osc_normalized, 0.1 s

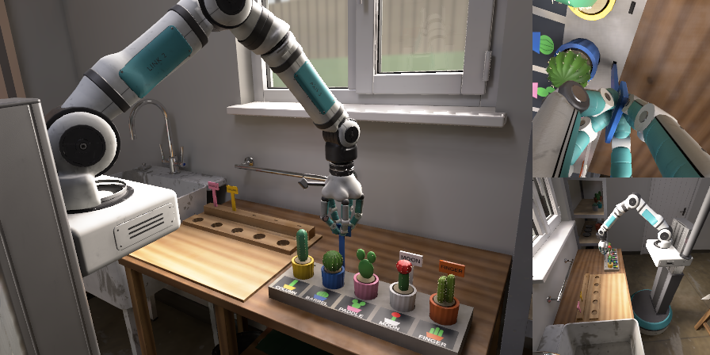R 574 -237 931, 0 0 -100, 80 -59 0, 7, tips 0 -16 146, 7 -2 150, 5 8 147, -6 8 147, -14 -6 146. Base. Camera -286 -651 1383, 76 57 -31, 58 -81 -7

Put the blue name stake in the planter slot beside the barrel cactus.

[0.002, -0.011, -0.013, 0.000, 0.000, 0.000, 1.00, 0.000, 0.000, 0.000, 0.000, 0.000, 0.000, 0.000, 0.000, 0.000, 0.000, 0.000, 0.000, 0.000, 0.000, 0.000, 0.000, 0.000, 0.000]
